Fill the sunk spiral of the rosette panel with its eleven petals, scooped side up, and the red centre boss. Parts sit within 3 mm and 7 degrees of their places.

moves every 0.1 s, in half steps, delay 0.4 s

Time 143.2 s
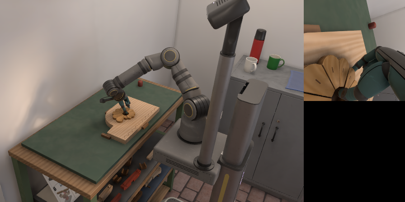C532 R489722580536593493520500598028t512510604i512564605m505537557e538642573

R503454512t501499500m500500504
R506446526500500504500t501504500i500498500m500500503
R512448556502502508500t501505500i501496500
R517454585502504511500t500503500i500498500m500500501
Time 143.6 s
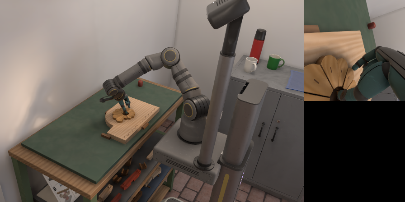C532 R489720580537593493520500598033t512507604i512569605m505537559e538641573

R523466614504506514500t500504500i500497500
R527476633503508517500t500501500i500501500
R531486644504508519500t500499500i500501500
R531492651507508519500t500499500i500501500
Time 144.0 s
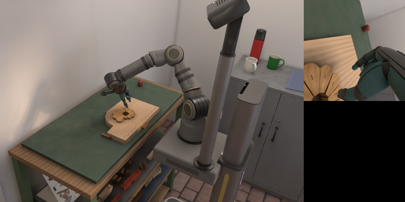C532 R490712588533594493521500598029t513511604i513567605m505537562e544637572

R532496653507508519500
R533498655507508519500
R533500655507508519500
R533502655507508519500
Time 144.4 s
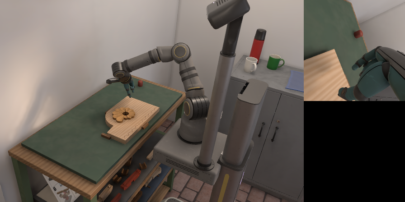C532 R494709610523597494525500597028t513511604i513568605m505537562e552636576

R532504653507508519500
R532508650507508519500
R531510640508506518500
R527512625507506517500
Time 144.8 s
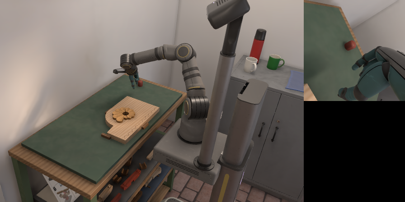C532 R499709634513599495529501596028t513511604i513568605m505537562e557640581

R521510599507504512500
R515508570505504509500
R508504542
hold
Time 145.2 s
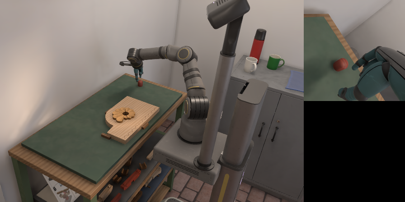C532 R503711653504600498532501595028t513511604i513568605m505537562e559647587

R500500507
hold
hold
hold
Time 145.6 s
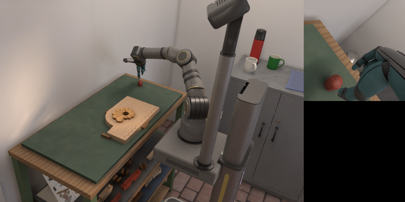C532 R505712662501600500534500594028t513511604i513568605m505537562e559651589

hold
R499500498
R497500499
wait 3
R499512498
R501524497
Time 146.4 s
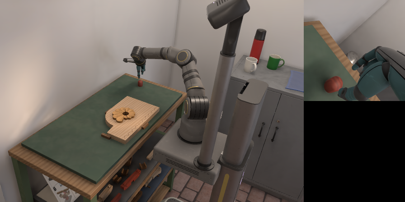C532 R504712662501600500534500594028t513511604i513568605m505537562e559651589

R502536499
R502540499499500503500e507518512
R501542502
R500540500t500503500i500497500
R500534500t500505500i500495500
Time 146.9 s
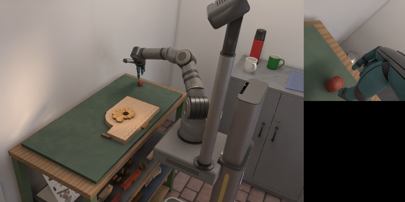C532 R504714662501600500534500594028t513511604i513568605m505537562e559651590

R499526498t500505500i500495500
R500516500t500505500i500495500
Rt500504500i500495500
Rt500504500i500495500
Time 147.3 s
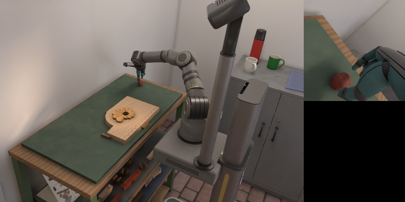C532 R504721662500600500534500594025t513513604i513565605m505537562e559654591

Rt500504500i500495500
R500500500t500501500i500498500
Rt500505499i500494499m500500499
Rt500509498i501490497m500500497
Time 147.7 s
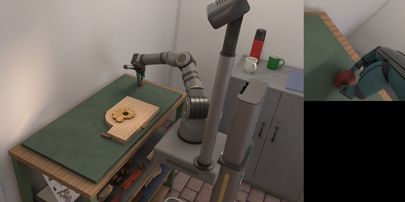C532 R504723662499600500534500594017t513518605i513559606m505537562e559655592

Rt501510498i502489497
Rt501512497i502488497m500500497
Rm500500497
Rt501511498i501489498
R500492500t501510498i501490498m500500497
R500482500t501509498i501491498
R500466500t501508499m500500498
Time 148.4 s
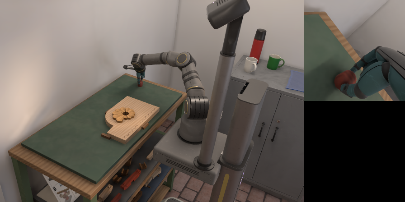C532 R504723662499600500534500594015t513519604i513558605m505537559e559655592

R499452498m500500498
R497444488i500492498
R495442475m500501499
R490448448
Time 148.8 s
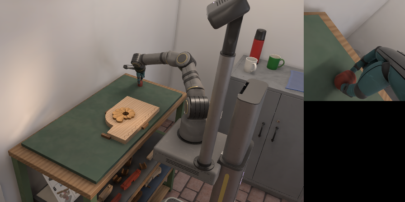C532 R504721662499600500534500594016t513519604i513558606m506537555e560654591

R486458420
R479474389
R477486370t500508498
R474494357
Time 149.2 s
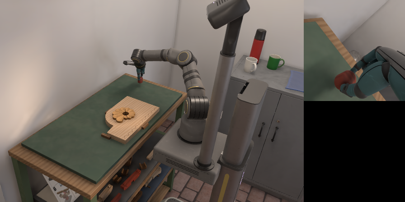C532 R504714660499600500534500594016t513519605i512558605m506537554e561650589

R473498351
R473500351
R473500351
R473500351
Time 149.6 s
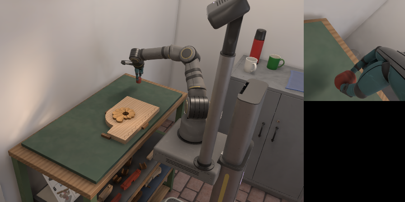C532 R501709644499600500534500594016t513519605i512558605m506538554e563641583

R472500349497498499500
R472502349
R473502351
R473506351
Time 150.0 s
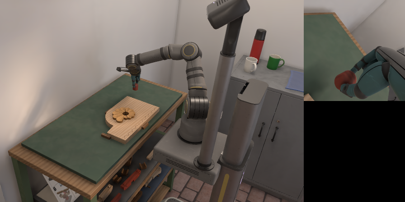C532 R496709621499600500534500594016t513519604i512558605m506538554e562635577

R474508353
R475510362
R479510378
R482510406
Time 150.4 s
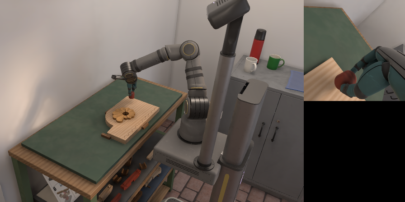C532 R492710598499600500533500594016t513519604i512558605m506538554e558632572

R488508433
R494504462
hold
R499500494
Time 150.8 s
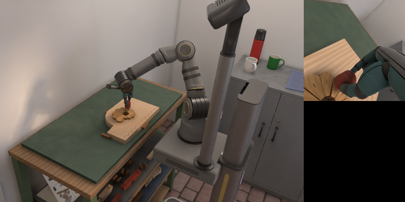C532 R488711577499600500533500594016t513519604i512558605m506538554e551631568

hold
hold
Rt499507499
hold
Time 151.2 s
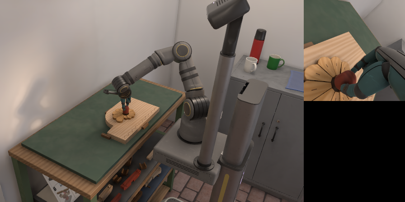C532 R487712570499600500533501594016t513519604i512558605m506538554e548632568

hold
hold
R500500504
hold
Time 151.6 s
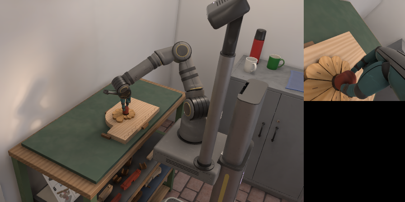C532 R487712570500600499533501594017t512519604i512558605m506538554e548632568

hold
hold
hold
R501504502
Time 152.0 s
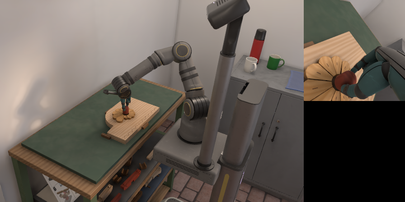C532 R487712570500600499533501594017t512518605i512557605m506538554e548632568

R501508502501500502500
R501512502
R501512502
R498514501
R498516501t501508499i501493499
R498518501
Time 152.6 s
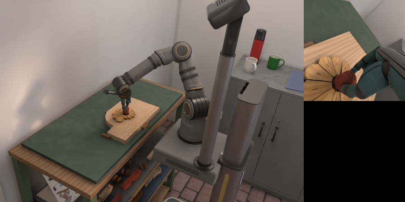C532 R487713570499600500533501594017t512518605i512557605m506538554e548632568

R501520502
R501518502
R501516502
R500512500
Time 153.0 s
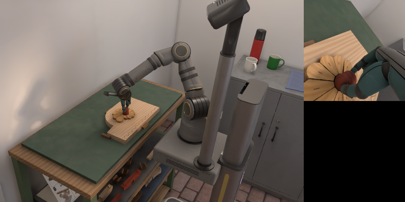C532 R487715570499600500533501594017t512519605i512558605m506538554e547633569

R500508500
hold
R501502502
hold
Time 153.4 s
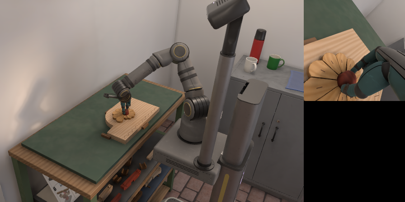C532 R487718570499600500533501594016t512519605i512558606m506538554e546634569

hold
hold
Rt501506499i501494499
Rt500502500i500498500
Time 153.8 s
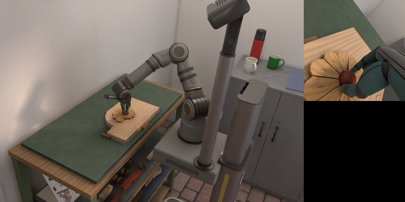C532 R487719570499600500533501594016t512519605i512558606m506538554e546634570

Rt500499500i500501500
Rt500499500i500501500
Rt500498500i500502500
R498498501t500498500i500502500
R498492501t500495500i500506500m500500501
R500482500t500491500i500509500m500499504
R507466496t501494500m500499506
R517448493m500499506
R530428485i501501499m500500505
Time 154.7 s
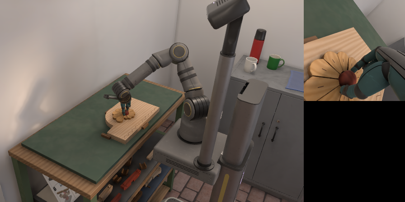C532 R487719570499600500533501594022t512515605i512562606m506538554e546634569

R546414475
R561406466e584448446
R573406459e592460460
R575414458e587482486
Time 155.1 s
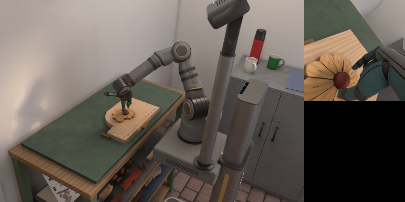C532 R489710569498600500533501594031t513510605i513569605m506537561e550630567

R570422461e574498512
R554438470e554508521
R540454481
R524472490
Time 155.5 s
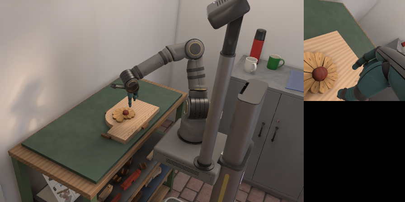C532 R499698564498600500533501594031t513509605i513569605m506537562e563624561

hold
R504494500
hold
hold
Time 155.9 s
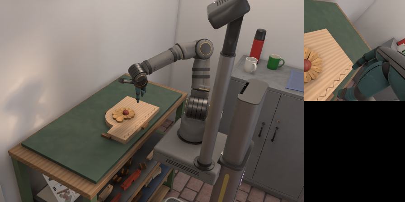C532 R506689559498600500533501594031t513509605i513569605m506537562e571625564

hold
hold
hold
hold
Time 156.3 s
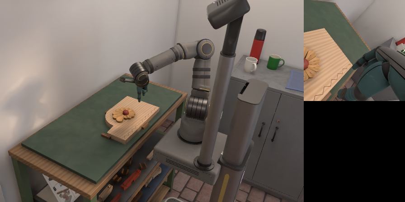C532 R507689559499600500533500594031t513509605i513569605m506537562e571625564

hold
hold
hold
hold
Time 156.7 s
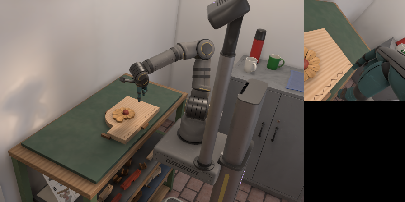C532 R507689559499600500533500594031t513509605i513569605m506537562e571625564

hold
hold
hold
hold
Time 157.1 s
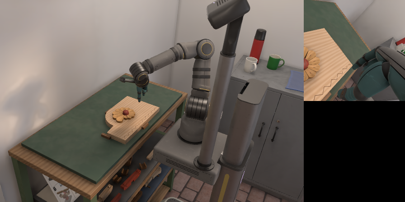C532 R507689559499600500533500594031t513509605i513569605m506537562e571625564

done
